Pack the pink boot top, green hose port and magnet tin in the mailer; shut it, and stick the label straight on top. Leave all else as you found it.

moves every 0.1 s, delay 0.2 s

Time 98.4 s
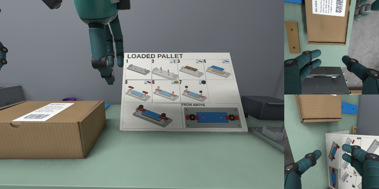C515 R483502313500585552500448585045t500469646i512530647m488531647e557444286 L398499321500600495499495400044t500531645i512469647m488470647e379438250 E500514

hold
hold
hold
hold
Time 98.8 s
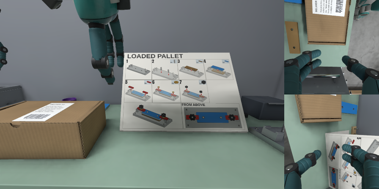C515 R483502313500585552500448585045t500469646i512530647m488531647e557444286 L398499321500600495499495400044t500531645i512469647m488470647e379438250 E500514

hold
hold
hold
hold
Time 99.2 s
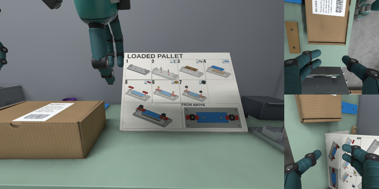C515 R483502313500585552500448585045t500469646i512530647m488531647e557444286 L398499321500600495499495400044t500531645i512469647m488470647e379438250 E500514

done
